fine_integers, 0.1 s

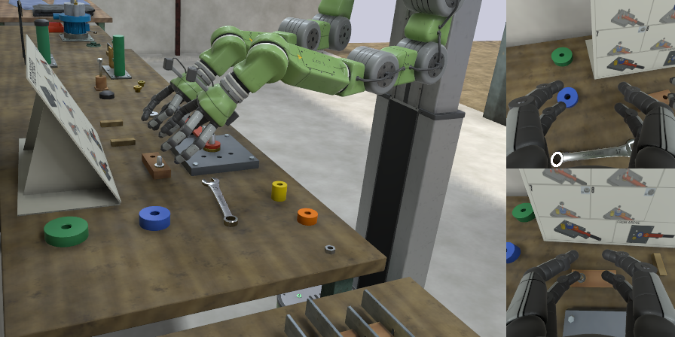R 715 54 1010, 71 2 -71, 4 -100 1, 34, tips 18 -25 147, 18 25 146, -18 25 146, -18 -25 146. L 729 252 1039, 69 -19 -70, -25 -97 1, 80, tips 19 48 147, 18 -48 147, -18 -47 147, -18 47 147. Base. Camera 1017 1225 1424, -40 -83 -39, -91 41 7
71506,5377,101042,-28944,-551,-12031,3410,1850,-2498,14671,1842,2512,14643,-1842,2480,14634,-1842,-2469,14647,72918,25155,103871,27771,-3533,11723,7953,1854,4785,14685,1842,-4768,14683,-1842,-4735,14679,-1842,4727,14688,0,0,0

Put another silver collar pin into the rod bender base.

71981,7733,98160,-28663,-1473,-11939,3445,1850,-2501,14673,1842,2510,14637,-1842,2512,14641,-1842,-2499,14654,75070,28997,104096,28397,-1774,12061,8037,1855,4808,14685,1842,-4833,14700,-1842,-4766,14679,-1842,4760,14688,1,4,-2
